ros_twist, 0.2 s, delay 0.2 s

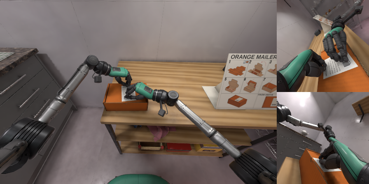R 501 56 872, 16 77 -62, 30 56 77, 0, tips 15 42 124, 22 52 126, 4 50 125, -12 51 122, -27 53 109. L 584 66 872, 7 -24 -97, -24 94 -25, 0, tips 15 -47 122, 21 -54 126, 4 -49 124, -13 -51 121, -27 -53 109. Base. Head 0 39. Camera 143 0 1286, 69 0 -73, 0 -100 0

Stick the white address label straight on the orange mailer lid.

right_twist: {linear: {x: 0.004, y: 0.007, z: -0.013}, angular: {x: 0.00, y: 0.00, z: 0.00}}
right_gripper: {position: 0.000}
right_thumb: {thumb_x: 0.006, thumb_y: 0.024, thumb_z: -0.012}
right_index: {index_x: 0.000, index_y: -0.014, index_z: -0.008}
right_middle: {middle_x: -0.001, middle_y: -0.008, middle_z: 0.000}
right_ring: {ring_x: 0.000, ring_y: 0.000, ring_z: 0.000}
right_little: {little_x: 0.000, little_y: 0.000, little_z: 0.000}
left_twist: {linear: {x: 0.000, y: 0.000, z: 0.000}, angular: {x: 0.00, y: 0.00, z: 0.00}}
left_gripper: {position: 0.000}
left_thumb: {thumb_x: 0.000, thumb_y: 0.000, thumb_z: 0.000}
left_index: {index_x: 0.000, index_y: 0.000, index_z: 0.000}
left_middle: {middle_x: 0.000, middle_y: 0.000, middle_z: 0.000}
left_ring: {ring_x: 0.000, ring_y: 0.000, ring_z: 0.000}
left_little: {little_x: 0.000, little_y: 0.000, little_z: 0.000}
cmd_vel: {linear: {x: 0.000, y: 0.000}, angular: {z: 0.00}}
head: {pan: 0.00, tilt: 0.00}
